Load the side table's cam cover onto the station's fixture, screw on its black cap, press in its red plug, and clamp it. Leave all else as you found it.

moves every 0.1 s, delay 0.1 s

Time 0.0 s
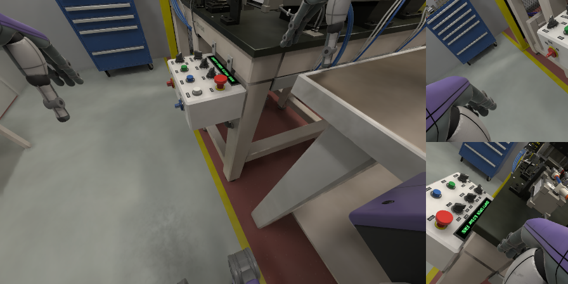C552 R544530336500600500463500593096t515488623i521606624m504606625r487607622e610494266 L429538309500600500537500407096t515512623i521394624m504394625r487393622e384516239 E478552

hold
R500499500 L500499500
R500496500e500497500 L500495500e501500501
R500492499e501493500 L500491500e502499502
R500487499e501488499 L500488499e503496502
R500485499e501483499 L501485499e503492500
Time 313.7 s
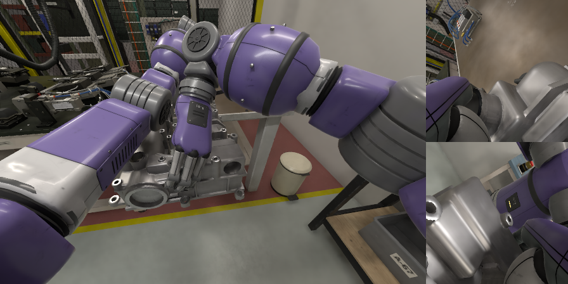C539 R480556299457590496519504402033t517536622i522584626m505584628r487584621e547521280 L461554406467593488518494402058t517480626i521408625m505408626r488407622e460532322 E526539

B476507488
B483506491
B490503495
hold
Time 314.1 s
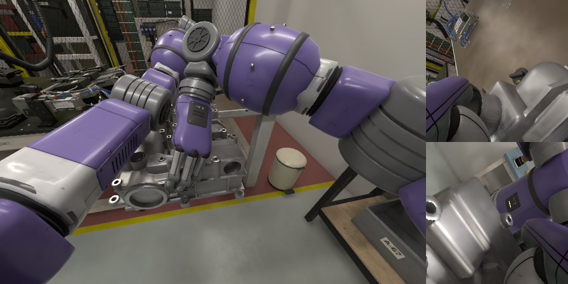C539 R480556299457590496519504402033t517536622i522584626m505584628r487584621e547521279 L461554406467593488518494402058t517480626i521408625m505408626r488408622e460532321 E526539

B499501500
B498503500
B496505500
B494507500
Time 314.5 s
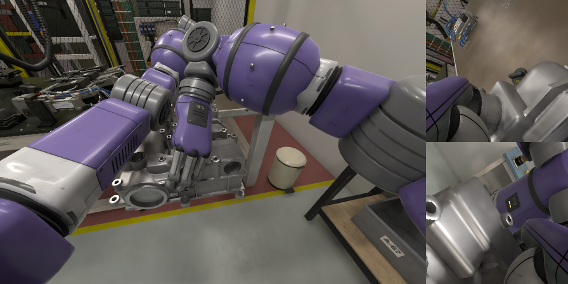C539 R480556299457590495519504402033t517536622i522584626m505584628r487584621e546521278 L460554406466593488518493402058t517480626i521408625m505408626r488407622e459531320 E526539

B493509500
B492511500
B491513500
B489515500
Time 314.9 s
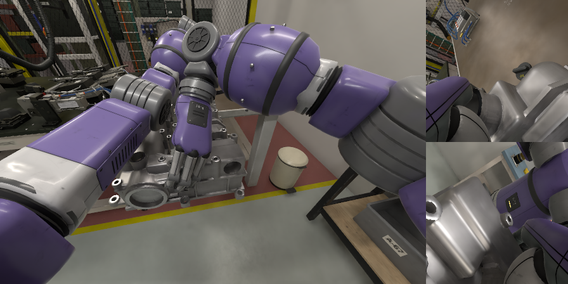C539 R480556299457590496519504402033t517536622i522584626m505584628r487584621e547521278 L460554406466593488518494402058t517480626i521408625m505408626r488407622e460531320 E526539

B488517500
B487518500
B485520500
B484522500
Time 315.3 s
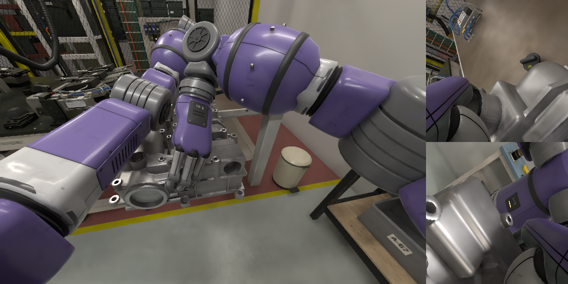C539 R480556299457590495520504402033t517536622i522584626m505584628r487584621e547521278 L461554406467593488518494402058t517480626i521408625m505408626r488407622e461531321 E526539

B483524500
B482525500
B481526500
B480528500
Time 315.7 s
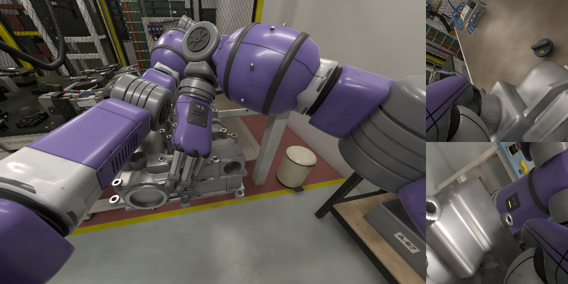C539 R480556299457590495519504402033t517536622i522584626m505584628r487584621e548521278 L461554406467593488518493402058t517480626i521408625m505408626r488407622e461531321 E526539

B478530500
B477531500
B477531500
B476533499
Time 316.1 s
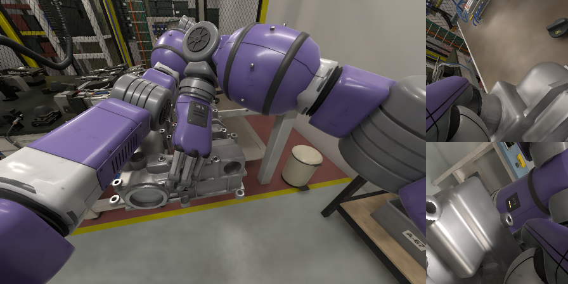C539 R480556299457590496520504402033t517536622i522584626m505584628r487584621e548521278 L461554406467593488518493402058t517480626i521408625m505408626r488407622e462531321 E526539

B475534499
B474536500
B474536500
B473537500
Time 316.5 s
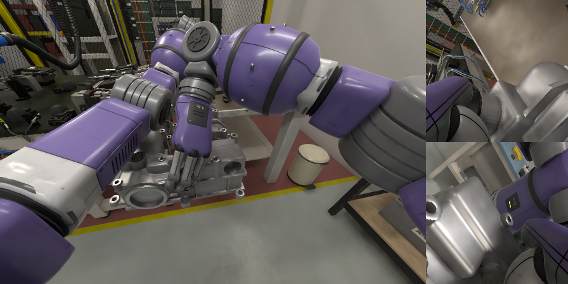C539 R480556299457590496520504402033t517536622i522584626m505584628r487584621e548521278 L461554406467593488518493402058t517480626i521408625m505408626r488407622e462531321 E526539

B472539500
B472539500
B471540500
B470540500
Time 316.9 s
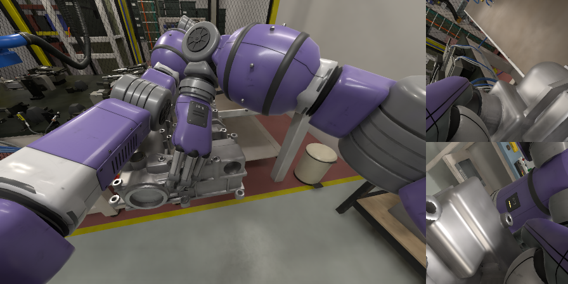C539 R480556299457590495520504402033t517536622i522584626m505584628r487584621e548521278 L461554406467593488518493402058t517480626i521408625m505408626r488407622e462531321 E526539

B470541500
B470541500
B470542500
B470542499
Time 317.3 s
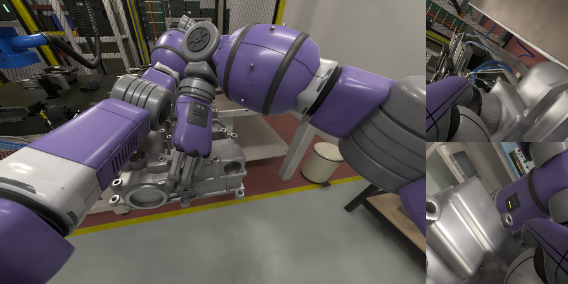C539 R480556299457590495520504402033t517536622i522584626m505584628r487584621e549521278 L460554406466593488518494402058t517480626i521408625m505408626r488407622e462531321 E526539

B470542499
B469543500
B468543500
B469542500
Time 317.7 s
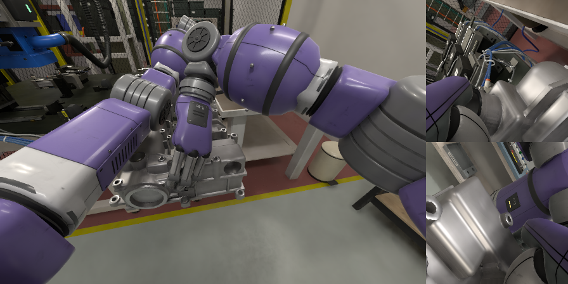C539 R480556299457590495520504402033t517536622i522584626m505584628r487584621e549521278 L461554406466593488518493402058t517480626i521408625m505408626r488407622e462531321 E526539

B470541500
B470541500
B470541500
B470541500
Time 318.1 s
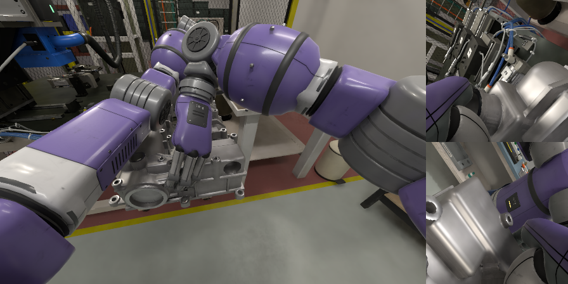C539 R480556299457590495519504402033t517536622i522584626m505584628r487584621e548521278 L460554406466593488518493402058t517480626i521408625m505408626r488407622e462531321 E526539

B471541500
B472539500
B471540499
B472538499
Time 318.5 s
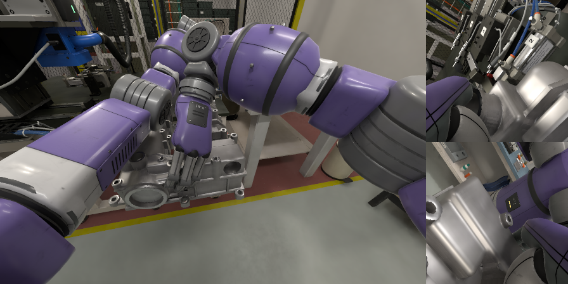C539 R480556299457590495519504402033t517536622i522584626m505584628r487584621e548521278 L460554406466593488518494402058t517480626i521408625m505408626r488407622e462531321 E526539

B473537500
B474536500
B474535500
B475534500
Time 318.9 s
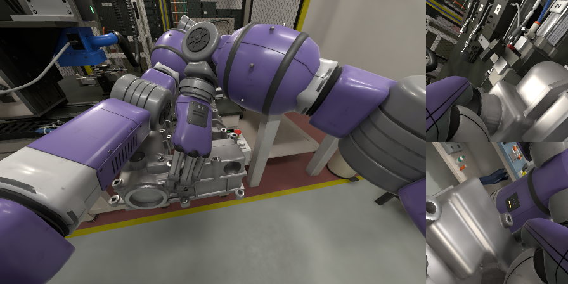C539 R480556299457590496519504402033t517536622i522584626m505584628r487584621e548521278 L460554406467593488518494402058t517480626i521408625m505408626r488407622e462531321 E526539

B476533500
B478531500
B478531500
B479529500
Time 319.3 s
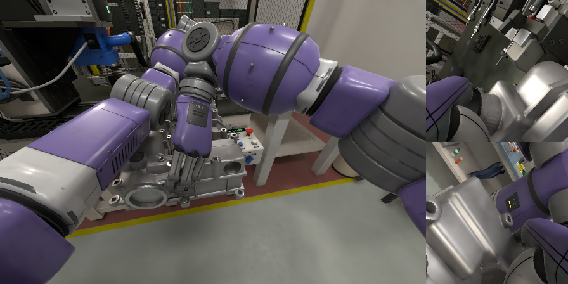C539 R480556299457590496519504402033t517536622i522584626m505584628r487584621e548521278 L460554406467593488518494402058t517480626i521408625m505408626r488407622e461531321 E526539

B480528500
B481526500
B482524500
B483523500
